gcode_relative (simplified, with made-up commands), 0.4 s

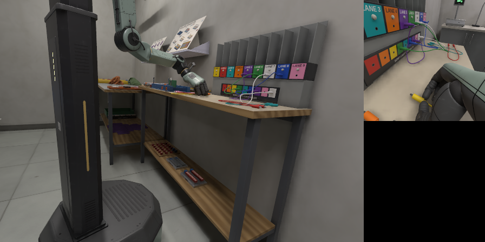R 549 -135 848, 49 -12 -87, -25 -97 0, 0, tips 23 42 128, 25 66 131, 8 52 89, -13 49 80. Base. Camera -310 -827 934, 69 69 -23, 72 -69 7

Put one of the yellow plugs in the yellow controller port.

G91 G1 X-0.1 Y0.1 Z14.5 A-0.3 B0.2 C0.0 S0.5
M100 (thumb) 0.7 5.4 -2.8
M100 (index) 0.7 -5.9 -3.1
M100 (middle) 0.1 0.1 -6.5
M100 (ring) 0.0 0.1 -6.0
